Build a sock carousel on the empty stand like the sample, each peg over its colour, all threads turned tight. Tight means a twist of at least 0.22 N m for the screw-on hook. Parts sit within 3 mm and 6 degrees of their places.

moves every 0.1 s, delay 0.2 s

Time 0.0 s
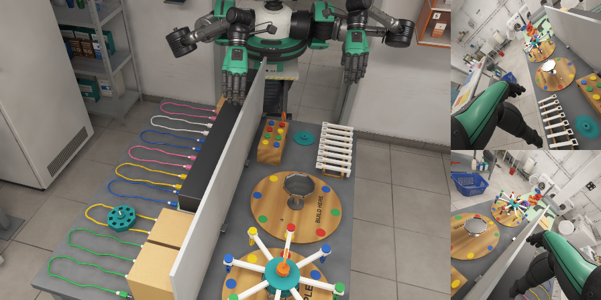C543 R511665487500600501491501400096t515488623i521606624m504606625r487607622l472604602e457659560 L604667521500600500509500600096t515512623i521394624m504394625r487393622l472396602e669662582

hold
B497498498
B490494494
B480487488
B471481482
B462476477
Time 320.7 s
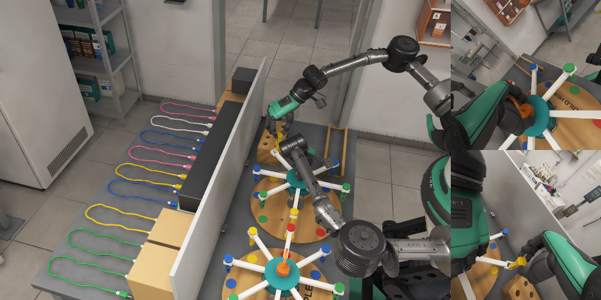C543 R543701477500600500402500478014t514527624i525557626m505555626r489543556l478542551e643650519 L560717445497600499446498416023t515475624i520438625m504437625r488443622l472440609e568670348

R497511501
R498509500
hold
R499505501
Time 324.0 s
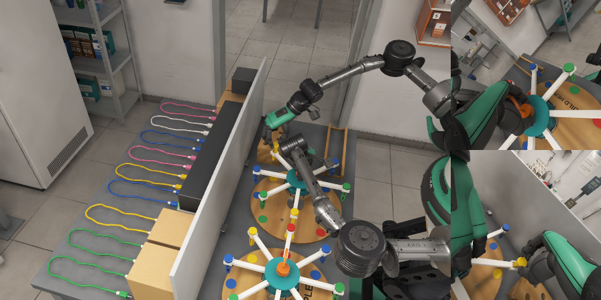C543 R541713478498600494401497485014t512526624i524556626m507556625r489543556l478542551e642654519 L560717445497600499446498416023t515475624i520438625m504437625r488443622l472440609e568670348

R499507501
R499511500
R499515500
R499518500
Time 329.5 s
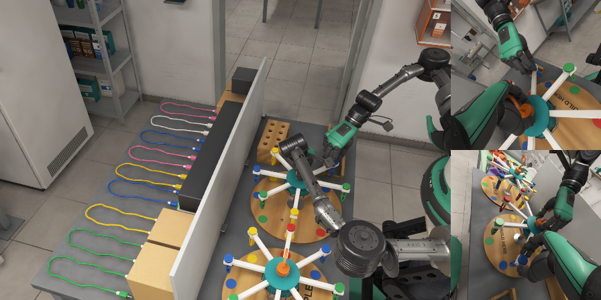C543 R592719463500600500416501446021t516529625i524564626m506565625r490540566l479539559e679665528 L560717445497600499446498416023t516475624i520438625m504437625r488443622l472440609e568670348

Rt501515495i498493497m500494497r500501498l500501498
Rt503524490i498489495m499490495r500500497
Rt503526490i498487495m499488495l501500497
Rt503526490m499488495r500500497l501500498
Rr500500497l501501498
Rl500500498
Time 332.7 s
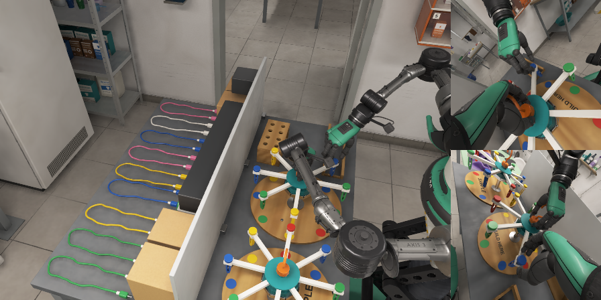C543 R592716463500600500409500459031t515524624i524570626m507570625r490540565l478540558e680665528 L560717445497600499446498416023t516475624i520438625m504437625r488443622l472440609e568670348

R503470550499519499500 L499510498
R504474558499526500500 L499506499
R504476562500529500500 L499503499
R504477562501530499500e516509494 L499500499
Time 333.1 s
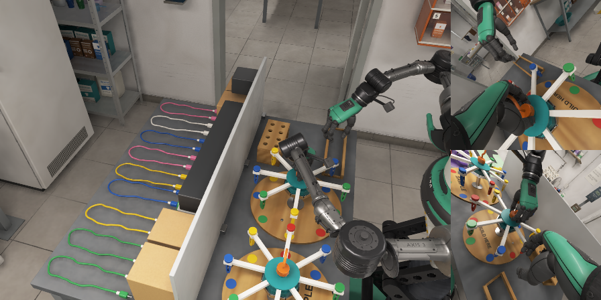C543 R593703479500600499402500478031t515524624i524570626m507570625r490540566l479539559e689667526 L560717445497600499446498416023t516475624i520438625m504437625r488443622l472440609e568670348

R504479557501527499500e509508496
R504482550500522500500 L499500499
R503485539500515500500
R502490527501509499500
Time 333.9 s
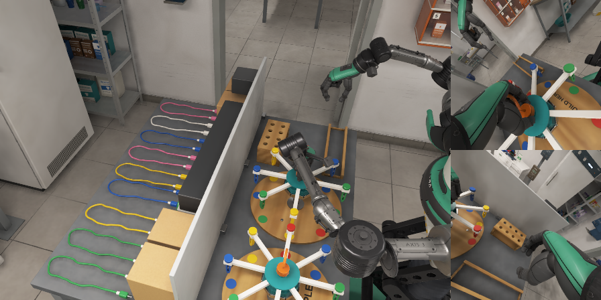C543 R596691514500600499404500529031t515524624i524570626m507570625r490540566l479539559e698672524 L559716445498600499446498416023t516475624i520437626m504437625r488443622l472440609e568670348

L500499500
hold
hold
hold
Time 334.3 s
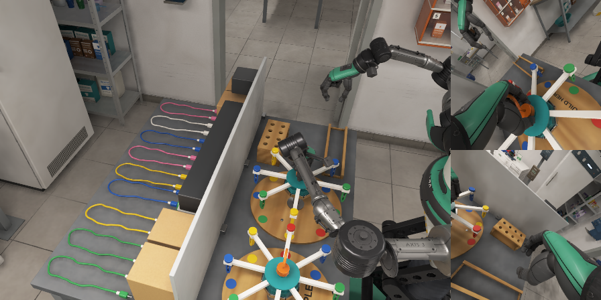C543 R596691513500600500404500529031t515524624i524570626m507570625r490540566l479539559e698671524 L559716445498600499446498416023t515475624i520437626m504437625r488443622l472440609e568670348

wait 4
Lt504463485i500520492
Lt501482495i500510497m500505498
Lt500501500i499500500m500500501
Li499499500m500499500r500499500l500499500
Lt500501500i500499500m500498500r500498500l500498500
Lt500501499i500498499m500498499r500497500l500497500
Lt500502500i500497500m500497500r500496500l500496500
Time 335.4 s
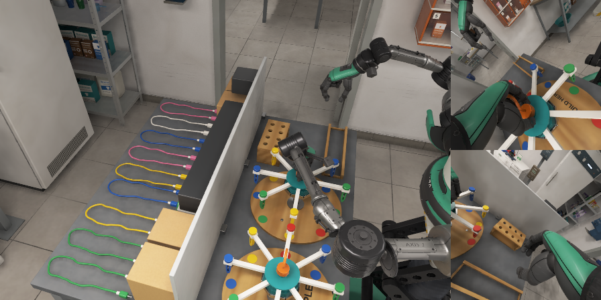C543 R596691513500600500404500529031t515524624i524570626m507570625r490540566l479539559e698671524 L559716445498600499446498416028t515478624i520435626m503434626r488441622l472439609e568670348

Lt500506500i500490500m500492500r500487500l501490500
Lt500510500i501486500m501487500r500481500l500483500
Li501488500m501487500r500485500l500484500
Lr500489500l500489499
Ll500494499
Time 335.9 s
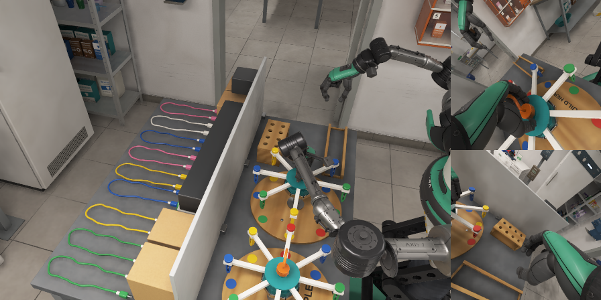C543 R596691513500600500404500529031t515524624i524570626m507570625r490540566l479539559e698671524 L559716445498600499446498416042t515483624i520425626m503427626r488429622l473429610e568670348

hold
Ll500498500
hold
L500494500
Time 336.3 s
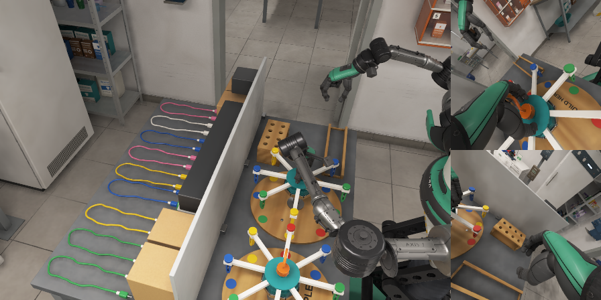C543 R596691513500600500404500529031t515524624i524570626m507570625r490540566l479539559e698671524 L559716445498600499446498416055t515488624i521419626m504418626r488418622l472416609e568670348

L500484499
L500469499
L500457499
L500446500500499500500e501476504
L501440499500497500500e503469502
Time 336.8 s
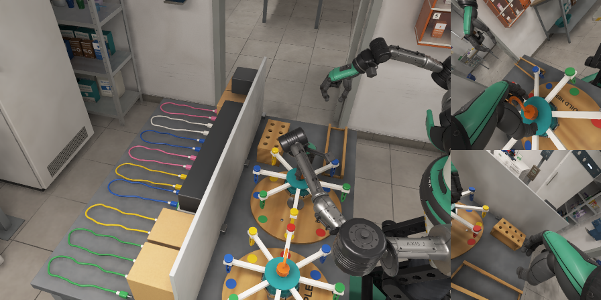C543 R596691513500600500404500529031t515524624i524570626m507570625r490540566l479539559e698671524 L559710445498600499446498416055t515488624i521419626m504418626r488418622l473416609e568667348

L503440489500490499500
L507446474500480499500
L511461459500471499500
L513476449500466500500
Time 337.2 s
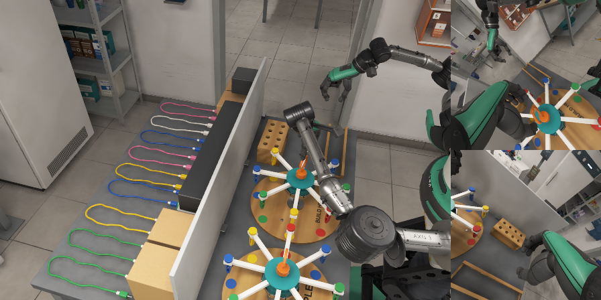C543 R596690514500600500404500529031t515524624i524570626m507570625r490540566l479539559e698671524 L560686444498600499452498413055t515488624i521419626m504418626r488418622l473416609e569656347

L515488445500465499500e524488433
L515493446500464499500e530491435
L516494447500464499500e534494442
L516493446500465499500
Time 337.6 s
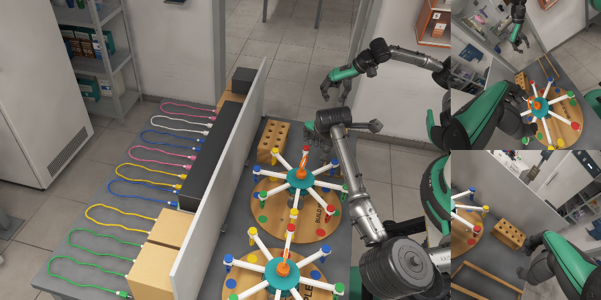C543 R596691513500600500404500529031t515524624i524570626m507570625r490540566l479539559e698672524 L566674421499600499501499400055t515488624i521419626m504418626r488418622l473416609e579649315

L515494447500468499500
L514494450500473499500
L511495458499480500500
L508496469499486500500
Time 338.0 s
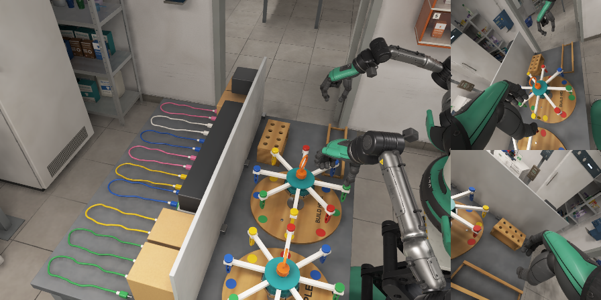C543 R596691513500600500404500529031t515524624i524570626m507570625r490540566l479539559e698672524 L572672402500600501543501410055t515488624i521419626m504418626r488418622l473416609e590649300

L505498482499493499500
L502499493
hold
L499500500499500500500
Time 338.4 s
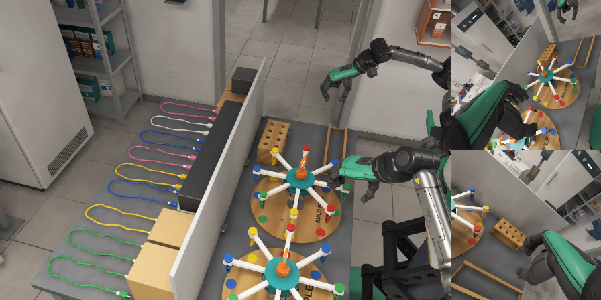C543 R596691513500600500404500529031t515524624i524570626m507570625r490540566l479539559e698672524 L576670389499600502562502422055t515488624i521419626m504418626r488418622l473416609e600653290

hold
hold
hold
hold
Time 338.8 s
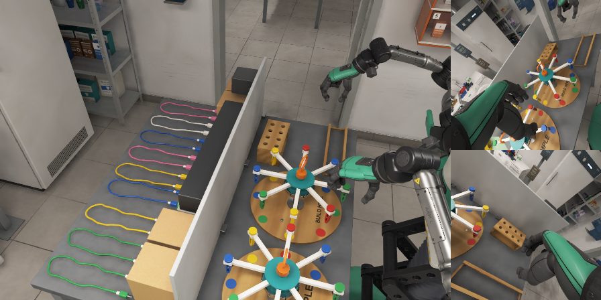C543 R596691513500600500404500529031t515524624i524570626m507570625r490540566l479539559e698672524 L575670388500600501562501422055t515488624i521419626m504418626r488418622l473416609e600653290

hold
hold
hold
hold
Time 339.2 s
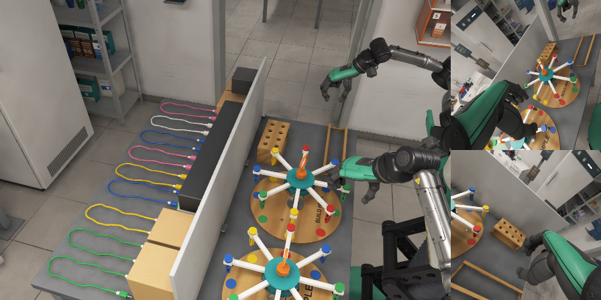C543 R596691513500600500404500529031t515524624i524570626m507570625r490540566l479539559e698671524 L575670388500600500562500422055t515488624i521419626m504418626r488418622l473416609e600653290

hold
hold
hold
hold
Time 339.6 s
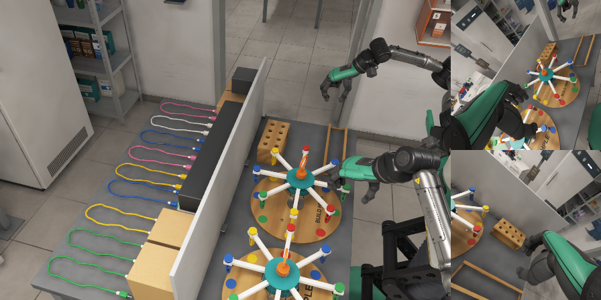C543 R596691513500600500404500529031t515524624i524570626m507570625r490540566l479539559e698671524 L575670388500600500562500422055t515488624i521419626m504418626r488418622l473416609e600653290

done
